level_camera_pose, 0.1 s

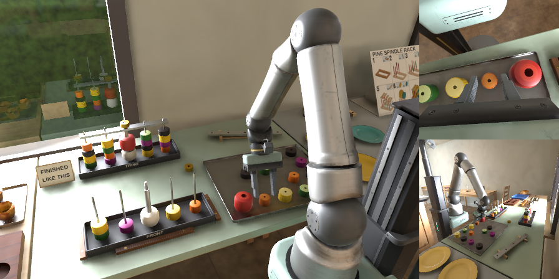R 175 672 761, 10 86 -49, -98 0 -20, 46. Base. Camera 718, 0 53 85, 100 -1 0
R544668440510586451402500480046 B500500500

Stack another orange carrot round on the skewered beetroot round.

R544672440510587451402500480046
